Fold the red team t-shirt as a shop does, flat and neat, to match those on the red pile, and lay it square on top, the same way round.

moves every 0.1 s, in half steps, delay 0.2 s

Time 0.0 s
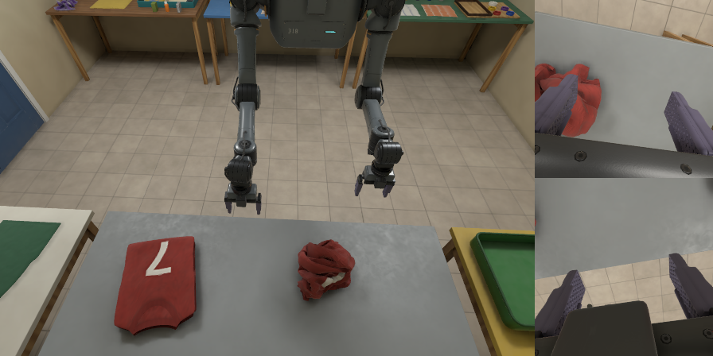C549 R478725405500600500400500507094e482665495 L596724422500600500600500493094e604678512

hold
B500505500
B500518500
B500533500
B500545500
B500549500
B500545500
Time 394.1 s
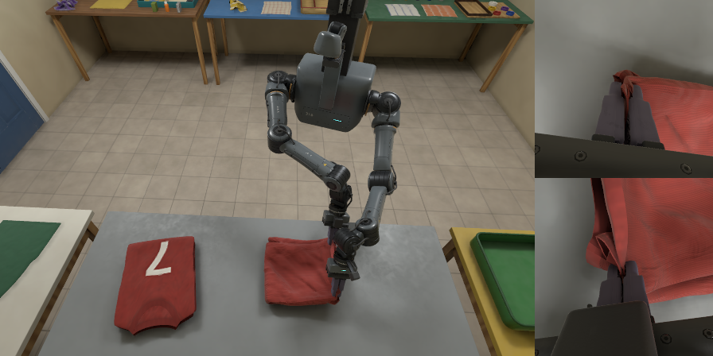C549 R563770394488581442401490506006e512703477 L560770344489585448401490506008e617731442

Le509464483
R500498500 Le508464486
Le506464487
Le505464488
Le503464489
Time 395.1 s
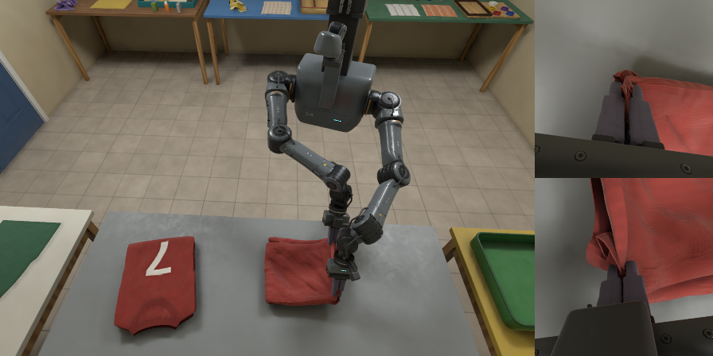C549 R563770394488581442401490506006e512703477 L560770344488585448401490506008e620712435

Le500468496
Le498470497
Le493468497
Le492472498
Le495470499
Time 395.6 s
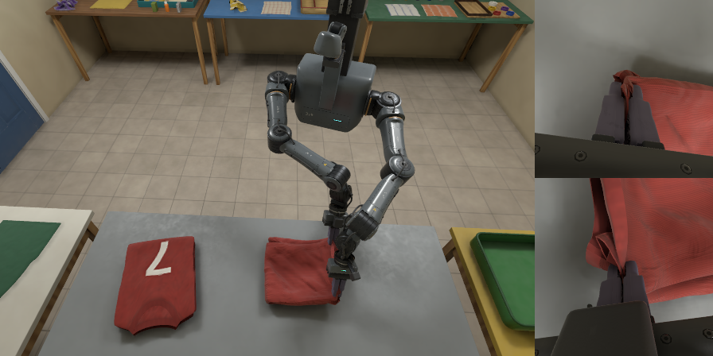C549 R563770394488581442401490506006e512703477 L560771344488585448401490506008e619703433

R498494501 L498494501
R496480500 L494480501e499476498
R488462500501500502500 L487464501499500503500
R482448501502502503500e496464498 L480444498500502504500
R479438501502502503500 L477436500500500504500
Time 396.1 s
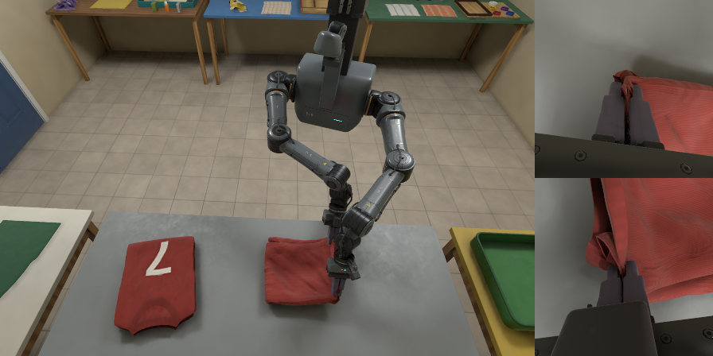C549 R562767394488581442401489506006e511701477 L559768345488585448401490506008e618696433

R476436503501500506500 L476436503500500504500
R473440505503500505500 L472438503
R472442503502502503500e489448502 L472440503499500503500
R469444502502502503500e490428506 L472442503499500505500
R469444502503500505500e488428512 L472444503499500505500
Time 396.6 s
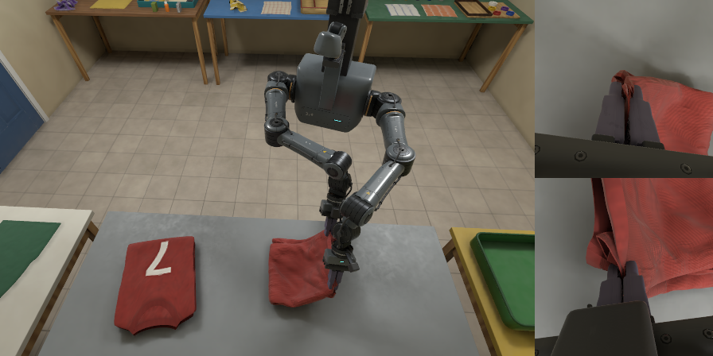C549 R556750395484581444401486506006e508689477 L552750345485584448401486507008e613688434

R466446506503498505500e486438511 L470448504501500506500
R462448506504498507500e486436515 L464446505502498508500
R457450507505496509500e488432519 L459450506502494508500
R456450508505494509500e483434522 L454450509502494508500
R455454510505496509500e484440524 L455454510502494508500
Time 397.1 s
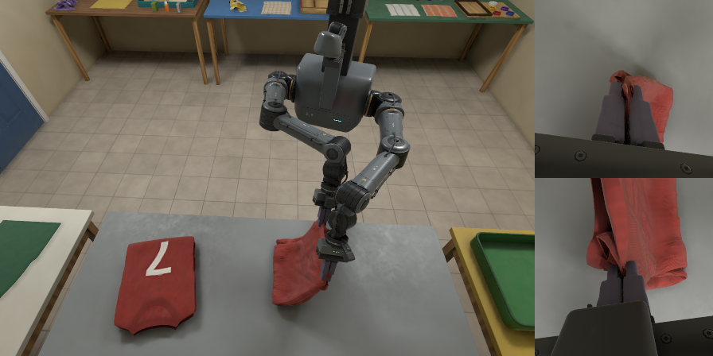C549 R546735396481582446402480505006e504670481 L543735347480583449402480505008e604681437

R459462510504496507500e486450523 L461462509503494505500
R464468510504496507500e487458522 L466472509503496505500
R459468510504498507500e488456523 L466468509501496506500
R455462510504496507500e485450530 L464458510501494509500
R449460512505494509500e478456529 L466458513502494508500
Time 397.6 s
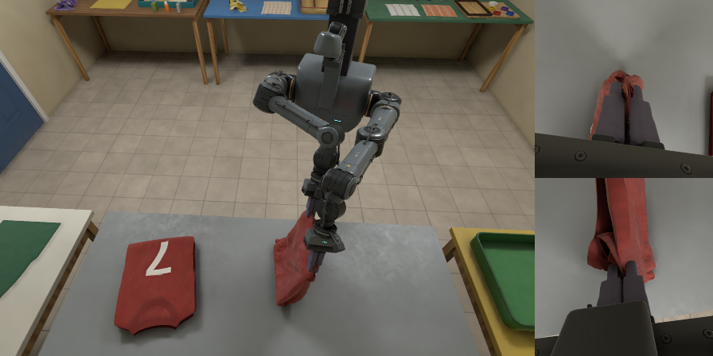C549 R535724399477583448404473500006e500656488 L532725349477583450404473500008e584677447

R450462514505494509500e475470524 L471462515504494507500e494478510
R451464515505494509500 L479464515504492507500e506470506
R455466515503490510500 L490468515503490510500e518470499
R460470515503486510500 L499470514503486510500e526466496
R460472515503482510500 L503472517503482510500
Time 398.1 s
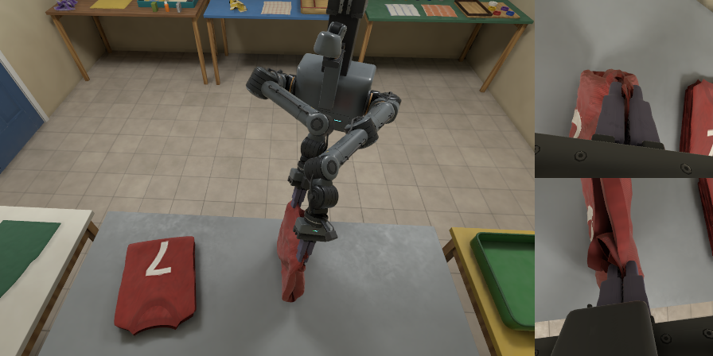C549 R521714403474583450406466493006e493647495 L524714354474583450406467493008e584670450

R458474516503480510500 L502474522502480508500
R459474517503480510500 L502474527502478508500
R462478518505480509500 L501476530503478510500
R462478518505478509500 L504476530503480510500
R462478518502478508500 L505478532503480510500
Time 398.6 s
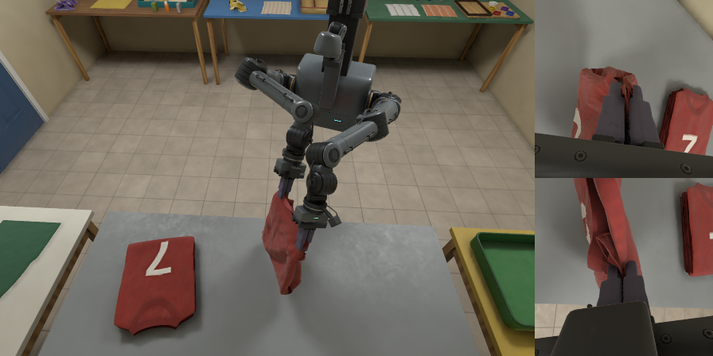C549 R510706408476582448412459475006e482643503 L524706360477582448412459475008e592661449

R465478519502480508500 L504480537503478510500
R466480518503480510500e471486534 L502480538502478508500
R468482517503480510500 L504480537504480507500e515472510
R470482516503480510500 L505482536505480509500e514466512
R471482515503478510500 L505482536503478510500e513470513
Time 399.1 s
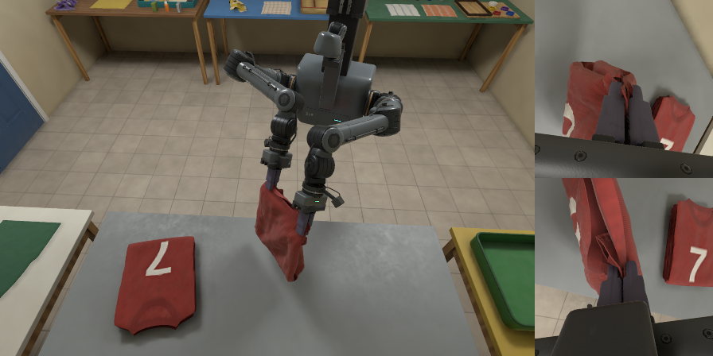C549 R500700413480582446423453457006e472640512 L525700370480582446423453457008e599655449

R473484514503478510500 L504484537502478508500e511472514
R475484513502480508500 L505484539502480508500e507470516
R478484511501480506500 L505484539502480508500e507472516
R480484510500478507500 L505484539501478509500e505478513
R479482508500478507500 L505484539500478507500e503480512
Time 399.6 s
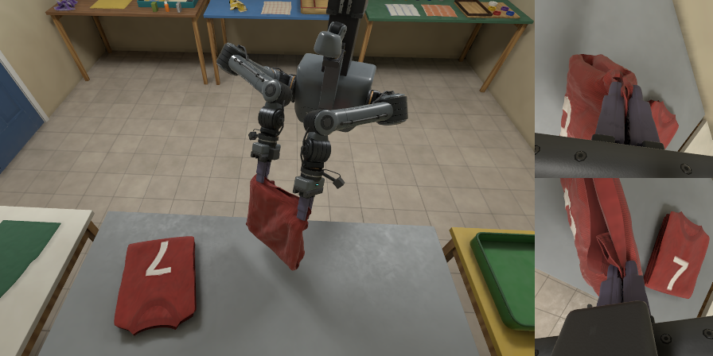C549 R493696417485582445437449441006e466639519 L527696380485582444437449442008e602647453

R479486508501478509500 L506486541500478507500e503476517
R482486509501478509500 L507486543500478507500e502472522
R484486507500480507500 L508486544500478507500e500470528
R484486507500480507500 L508486544500478507500e500470531
R485488506500478507500 L508488544501478509500e500470531
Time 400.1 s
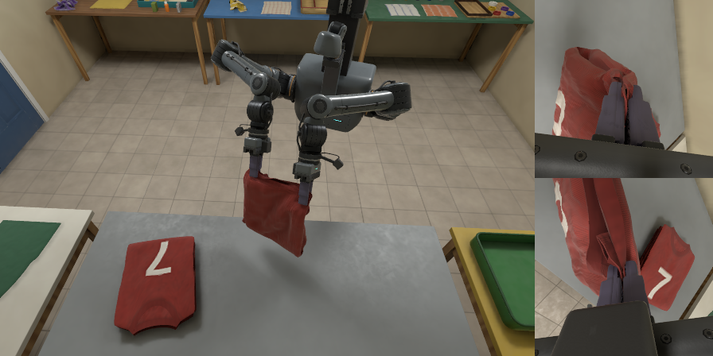C549 R488691419491581442455445430006e460639526 L529692392491580441455444431008e603639458

R487488505498478508500 L509488546501478509500e500470531
R487490505498478508500 L508488549501480506500e498472532
R489490504500480507500 L508490544501480506500e496474533
R492492502501486506500 L506494534499484505500e497480527
R496496500500490504500 L506494522499490503500e499486517
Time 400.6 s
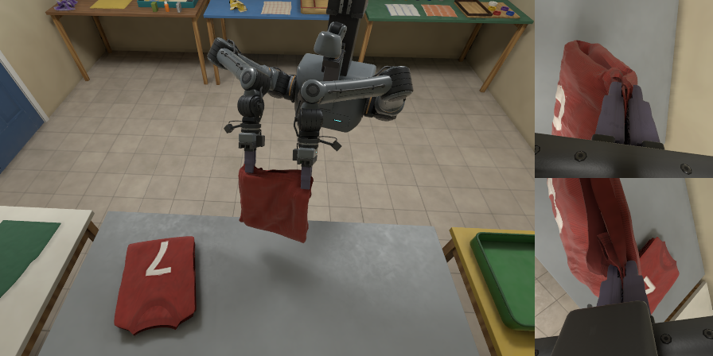C549 R484688421498580440474442423006e457640531 L531688405497580440474442423008e603631467

L503496510501496502500e500494507
R498500501 L501498502501498502500
hold
hold
hold
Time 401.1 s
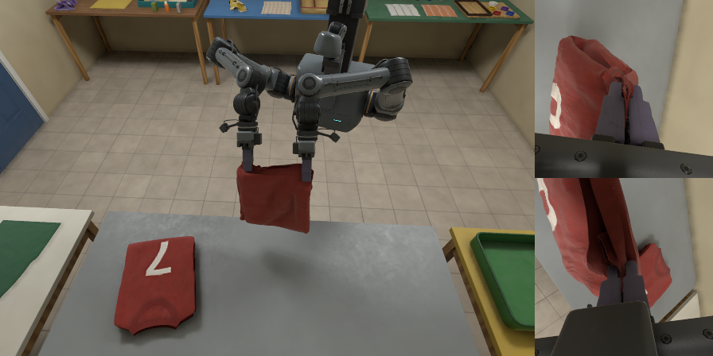C549 R483687421500580440481441421006e456640532 L532688409500580440481441422008e603630470

hold
hold
hold
hold
hold
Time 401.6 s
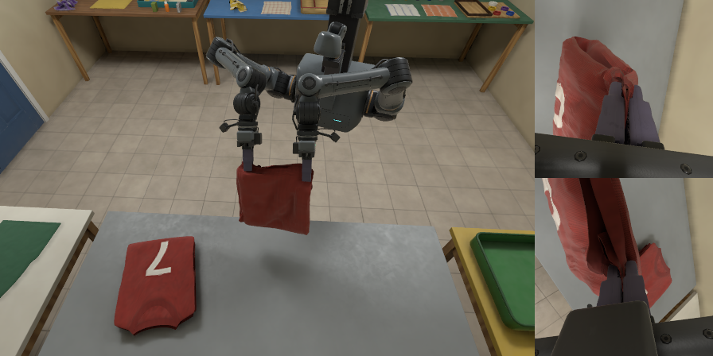C549 R483687421500580440481441421006e456640532 L532688409500580440481441422008e603630470

hold
hold
B500497501
B501490503
B502483505
